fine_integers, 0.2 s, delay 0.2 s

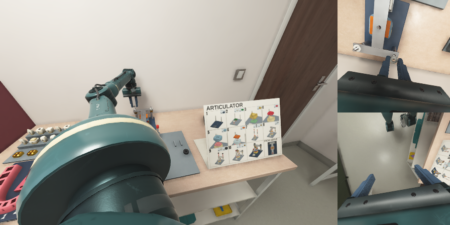R 389 -148 372, 0 0 -100, 0 100 0, 110. L 214 789 138, -1 -1 -100, -94 33 0, 21. Base. Head 60 32. Camera 74 77 512, 42 73 -53, 86 -50 0
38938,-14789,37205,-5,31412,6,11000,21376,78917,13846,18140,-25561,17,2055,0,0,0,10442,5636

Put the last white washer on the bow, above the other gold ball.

38938,-14793,37200,-5,31417,3,11000,21418,79062,13532,18172,-25586,-18,1463,-20,10,0,10416,5641
